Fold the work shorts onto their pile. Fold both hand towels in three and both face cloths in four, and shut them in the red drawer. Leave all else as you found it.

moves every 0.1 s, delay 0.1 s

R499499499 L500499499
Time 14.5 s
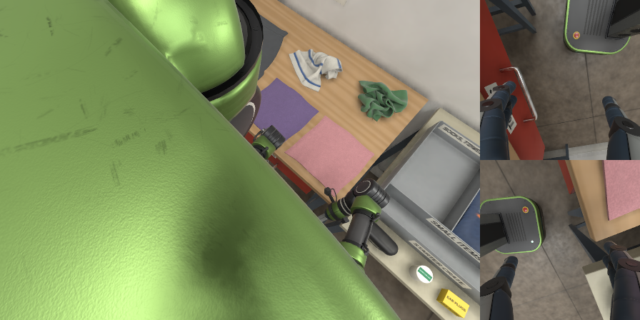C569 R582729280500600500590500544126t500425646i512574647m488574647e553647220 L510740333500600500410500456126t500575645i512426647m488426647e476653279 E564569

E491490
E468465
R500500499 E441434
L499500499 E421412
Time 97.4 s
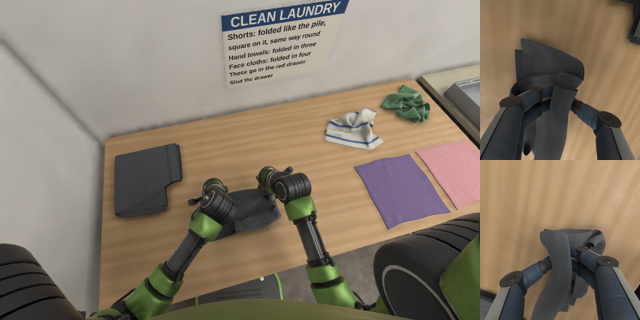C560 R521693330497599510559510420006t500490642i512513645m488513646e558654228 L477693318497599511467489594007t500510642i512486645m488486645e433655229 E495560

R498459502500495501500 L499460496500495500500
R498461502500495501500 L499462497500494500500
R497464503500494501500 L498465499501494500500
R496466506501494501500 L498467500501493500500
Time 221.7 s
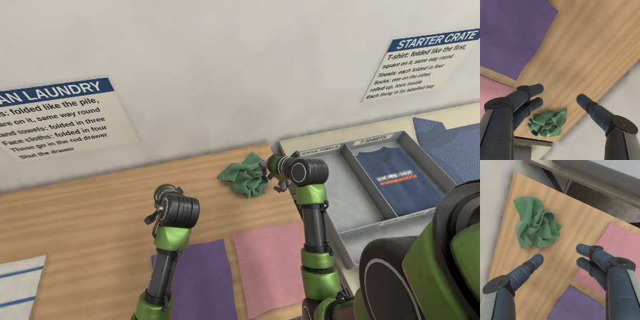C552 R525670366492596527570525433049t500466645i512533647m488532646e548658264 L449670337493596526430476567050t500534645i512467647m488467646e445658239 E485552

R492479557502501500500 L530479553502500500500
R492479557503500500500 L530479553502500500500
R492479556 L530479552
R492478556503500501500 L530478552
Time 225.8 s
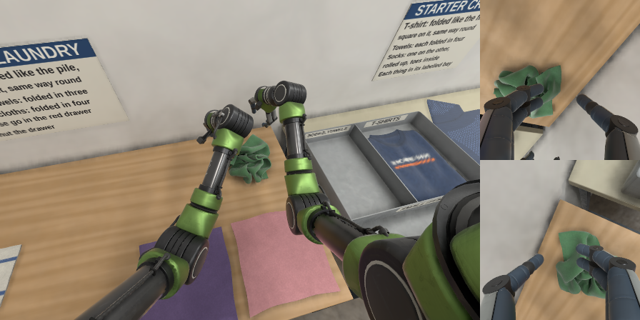C552 R518653421491594533569529434049t500466645i512533647m488532646e542640312 L478653389492595530431473567050t500534645i512467647m488467646e465635285 E485552

R500525499e500526501 L500526498e500526501
R500523499e500526501 L500523498e500526502
R499517498e500524503 L500518499e501523503
R499510498 L499510499
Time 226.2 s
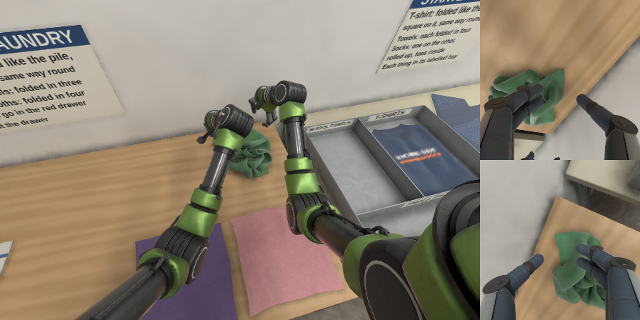C552 R518652421491594533569529434049t500466645i512533647m488532646e542639312 L478652389492595530431473567050t500534645i512467647m488467646e465634285 E485552

hold
hold
hold
R494511505495499498500 L499511510494501499500t500496500i500504500m500504500
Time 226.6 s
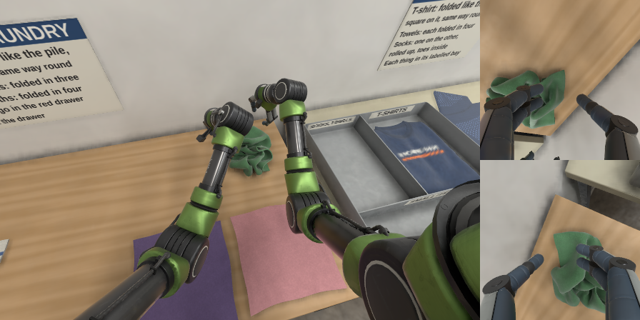C552 R518651421491594533569529434049t500466645i512533647m488532646e542639313 L478651389492595530431473567050t500534645i512467647m488467646e465634286 E485552

R490522511489499497500t500505499i500496499m500496499 L498522521488502497500t500494499i500505499
R486530515484498495500t500503500i500497500m500497500 L497529528484502496500t500498500i500503500m500502500
R487531515482497495500t500506499i500495499m500495499 L497531527482502495500t500494499i500505499m500505499
R490529511483497495500t500500501i500500501m500501500 L498529521483502496500t500487497i500511498m500511498
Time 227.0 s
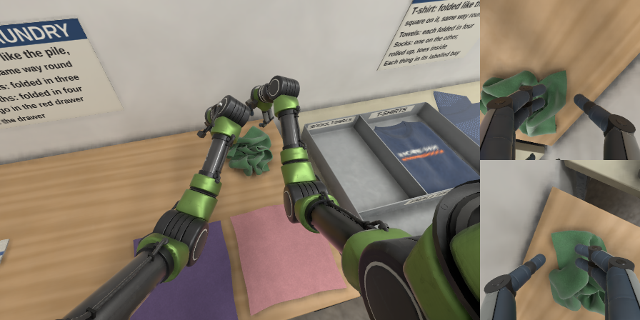C552 R514660425495598518571516432042t500470645i512529646m488529646e540632321 L478660397496599514432487572041t500529645i512472646m488471646e465624296 E485552

R494527506485498496500m500501501 L499527514485502496500t500497500i500502500m500502500
R496526501490498497500 L500526507490501497500t500505502i500496501m500497501
R498525499t500499500 L500526503t500508502
R499525498 L501525501
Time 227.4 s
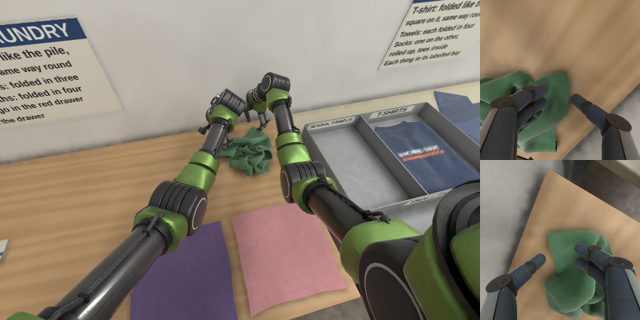C552 R513669427499600503574503432044t500469646i512530647m488530647e538624327 L478669401500600500432500574039t500528645i512473646m488472646e465612304 E485552

R500523498 L501523500
R500516498 L500516499
R499508499
hold
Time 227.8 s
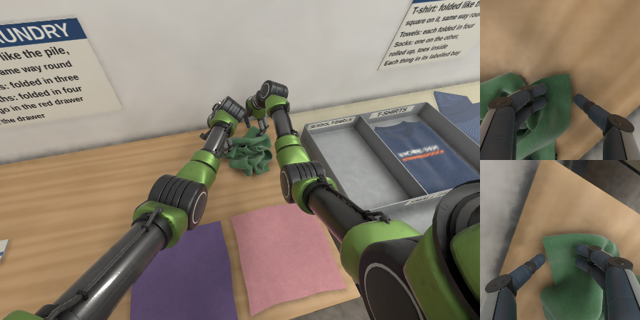C552 R513675426499600503574503432044t500469646i512530647m488530647e538625327 L478676401500600500432500574041t500530645i512471646m488472646e465611305 E485552

hold
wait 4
R500498498 L499498497
hold
hold
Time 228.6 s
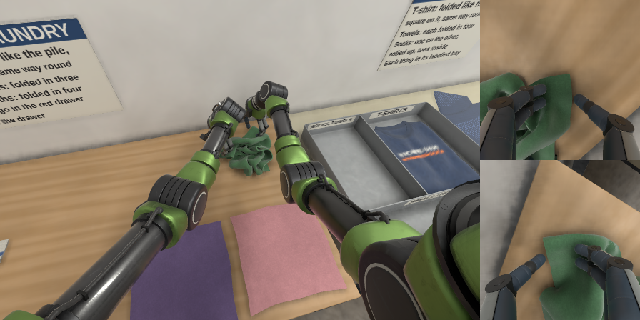C552 R513676427499600504574503432044t500469646i512530647m488530647e538625327 L478676401500600500432500574041t500530645i512471646m488471646e465611305 E485552

hold
R499498499
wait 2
R499500498 L499500498
R499502498 L499502498
R500505498 L499504499
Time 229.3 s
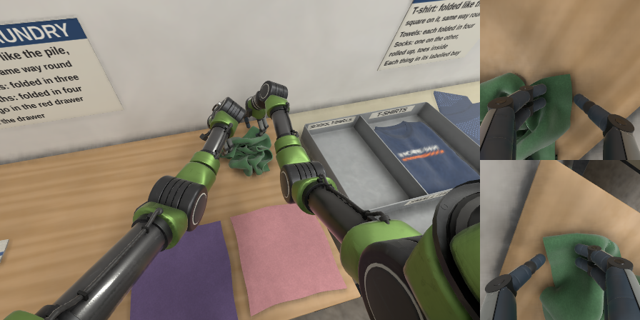C552 R513675427499600504574503432044t500469646i512530647m488530647e538625327 L478676401500600500432500574041t500530645i512471646m488472646e465611305 E485552

R500506499 L499505499500501500500
R500505499 L499505498
R499505499 L499505498
R499504498 L499505498
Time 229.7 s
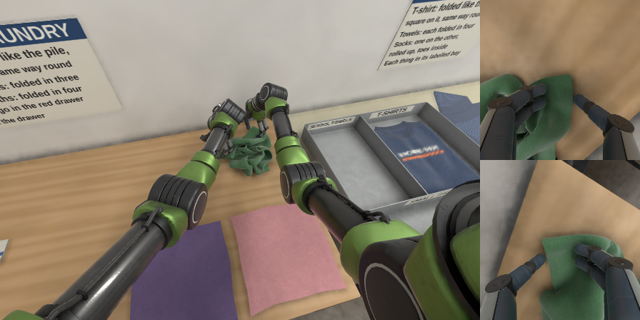C552 R513678427499600504574503432044t500469646i512530647m488530647e538625327 L478678401500600500433500574042t500530645i512471646m488471646e465610305 E485552

R499504498 L499505498
R499504498 L499505498
R499498499 L499498498
Lm500500501
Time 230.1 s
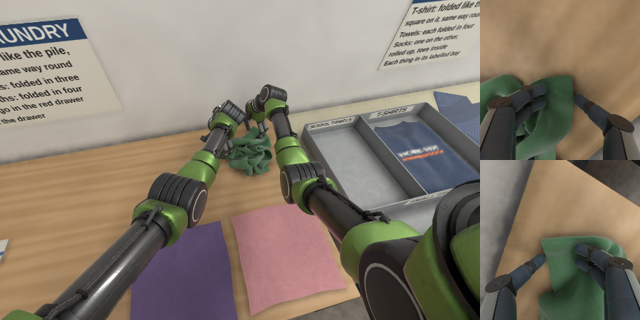C552 R513679427499600504574503432044t500469646i512530647m488530647e538625327 L478678402500600500433500574042t500530645i512471646m488471646e465609307 E485552

Ri500500499
hold
Lm500500501
hold
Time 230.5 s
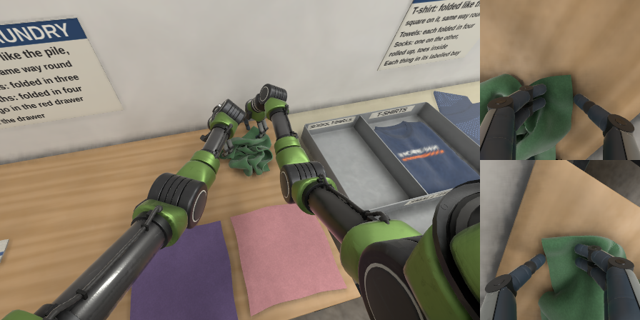C552 R512678427499600504574503432044t500469646i512530646m488530647e538625327 L478678401500600500433500574042t500530645i512471647m488471647e465610306 E485552

R500499499 L499501497
R500501499i500500501
R500502499 L499502498
R499503499 L499502498
R499503499
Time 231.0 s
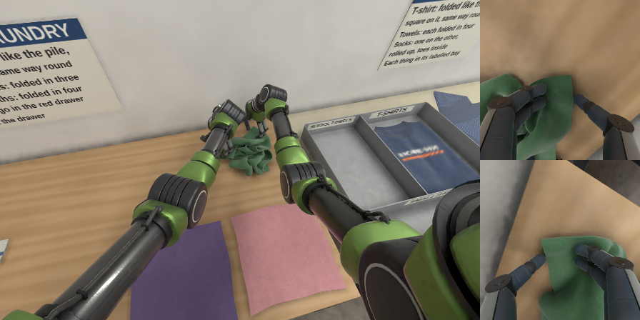C552 R513679427499600504574503432044t500469646i512530646m488530647e538625327 L478678402500600500433500574042t500530645i512471646m488471647e465610306 E485552

hold
Rt500504499i500497500m500497499 L499503498t500498500i500501500m500502500
Rt500512497i500491498m500491498 Lt500494499i500504499m500505499
Rt500518495i500486497m500485497 Lt500498500i500502500m500502500
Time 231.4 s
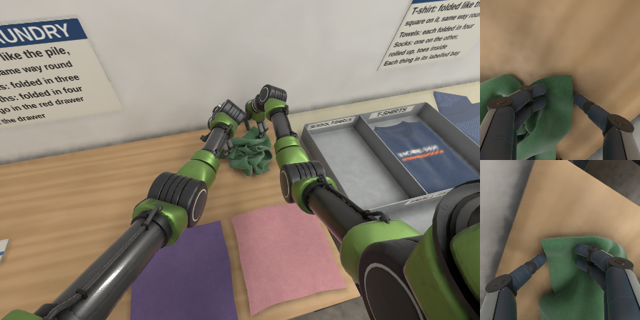C552 R512679427499600504574503432037t500474644i512528646m488527646e538625327 L478678402500600500433500574038t500528645i512472646m488472646e465609307 E485552

Rt500517495i500486497m500486497 Lt500495499i500505499m500506499
R499502498t500508498i500492499m500492498 Lt500493498i500506499m500508499
R500502498t500501501m500497500 Lt500495499i500504500m500506500
Rt500497503i500500502m500500502 L498502497t500499500
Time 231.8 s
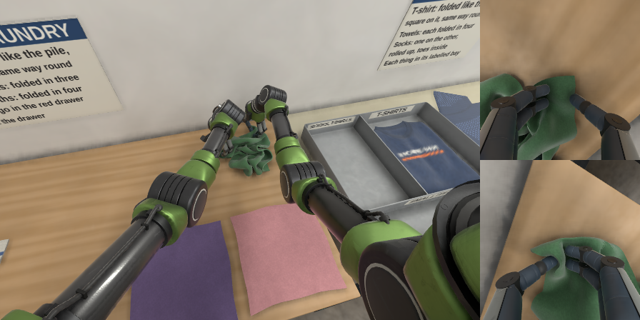C552 R512680427499600504574503432010t500488641i512515643m488515644e538625327 L478678402500600500433500574026t500521644i512478645m488478645e465609306 E485552

R499501499t500496503i500502502m500502502
R499502499i500502502 L498503497t500501501
Rt500498501 Lt500501501m500500501
Rt500498501i500502502m500502501
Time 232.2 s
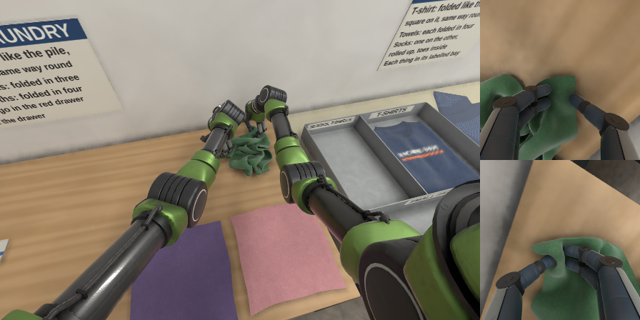C552 R512680427499600504574503432016t500483645i512516645m488516645e538625327 L478678402500600500433500574028t500523645i512478646m488478646e465609307 E485552

Rt500498501
Rt500498501i500503502m500503502 Lt500501500i500499500
Rt500496501i500505502m500505502 Lm500499500
Rt500493500i500508501m500508501 L498504498t500502501i500498501m500498501
Ri500508502m500508501 Li500498501m500497501
Rt500496500i500509502m500508501 L498503497t500502500
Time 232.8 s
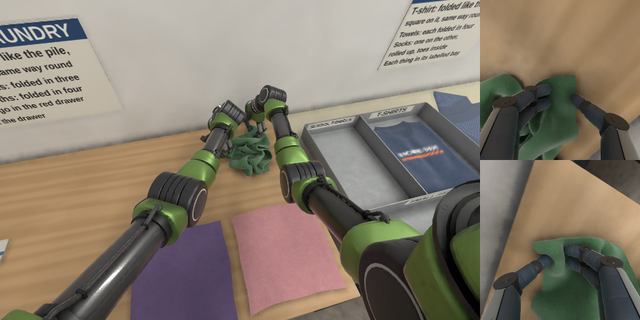C552 R512680427499600504574503432025t500477645i512518645m488519646e538625327 L478679402500600500433500574031t500525646i512477646m488477646e465609307 E485552

Ri500510502m500508501 Li500498500m500497501
Rt500502500i500503502m500500501 Lt500497499i500502500m500500501
Rt500506499i500498501m500496500 L499503497t500491498i500506499m500503500
Rt500511497i500493499m500491498 Lt500486496i500510497m500508498
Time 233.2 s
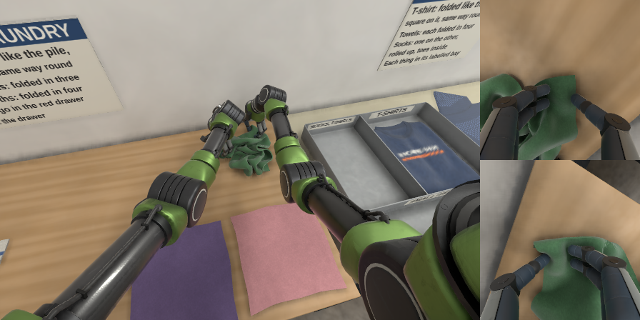C552 R512679427499600504574503432025t500478645i512519645m488521646e538625327 L478679402500600500433500574027t500522645i512478646m488478646e465609307 E485552

R500503498t500512496i500492498m500490497 Lt500485495i500512497m500511498
Rt500512496i500490498m500489497 L498503498t500485494i500512496m500513497
Rt500506498i500494499m500494499 Lt500491497i500508498m500509498
Rt500508497i500493499m500492498 Lt500492497i500507498m500509498
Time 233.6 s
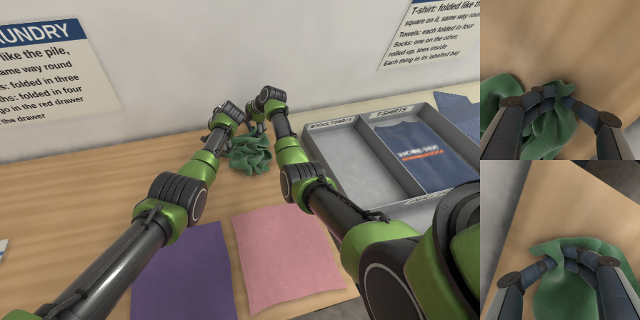C552 R512680427499600504574503432006t500489642i512510643m488513644e538625327 L478679402500600500433500574004t500509641i512489643m488486644e465609307 E485552

Rt500506498m500493498 L498503497t500494499i500505499m500507499
R499502499t500504499i500497500m500494499 Lt500497500i500503500m500505500
Rt500501501i500499501m500496500 Lt500499500i500502500m500503500
Rt500500501i500501501m500498500 Lt500501501i500501500m500501501
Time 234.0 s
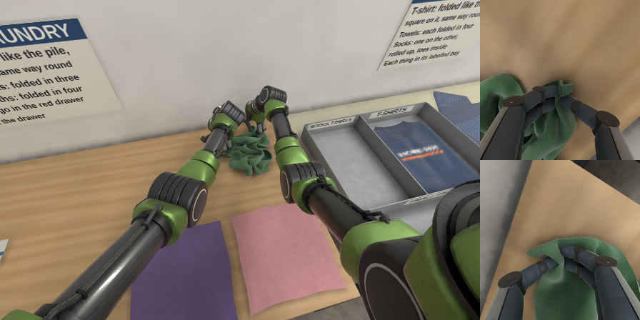C552 R512680427499600504574503432005t500489642i512509644m488512645e538625327 L478679402500600500433500574003t500509642i512489644m488488644e465609307 E485552

R499503499t500499501i500502501m500499500 Lt500502502i500499501m500500502
Rt500506498i500497499m500494498 Lt500496499i500504499m500504500
Rt500514494i500490497m500487496 Lt500487494i500511496m500511497
Rt500518491i500487495m500484494 Lt500482490i500515493m500515494
Rt500517491i500487495m500484494 Lm500515494
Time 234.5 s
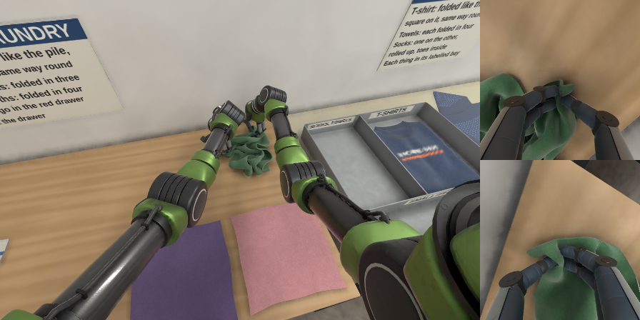C552 R512680427499600504574503432002t500490642i512508643m488511645e538625328 L478679402500600500433500574001t500508642i512491645m488489644e465609307 E485552

Rt500516491m500484493 L498503498t500483491i500514494
Rt500514493i500487495
hold
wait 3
R500494498 L498496498
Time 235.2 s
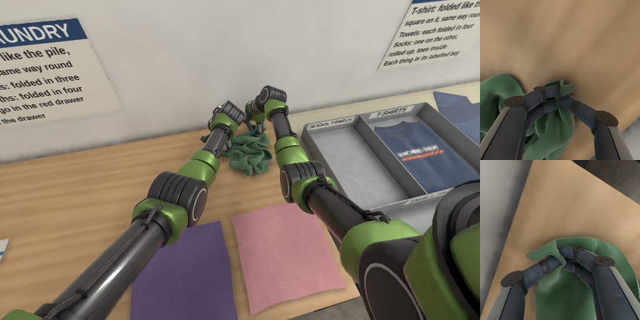C552 R512680427499600504574503432000t500493641i512507643m488509645e538625328 L478679402500600500433500574000t500507642i512491644m488490644e465609307 E485552

R500486498 L498489497
R500478498t500515493 L498481497
R501471498 L498474496
R501467497500501500500m500485493 L499469495i500514494
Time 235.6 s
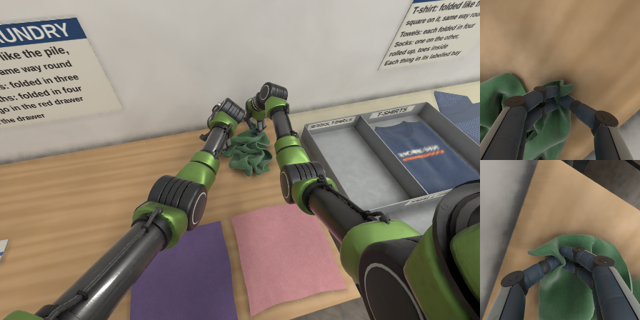C552 R513674426499600504574503432000t500493641i512507644m488509645e538625326 L478674401500600500433500574000t500507642i512491644m488491644e465612304 E485552

R502464496501501500500i500487494 L498467494501500501500
R502462493502502501500t500515492 L497464492503501502500
R504460489504502503500i500486494m500484493 L496461488505502503500
R505457483505503504500 L494457482507503504500
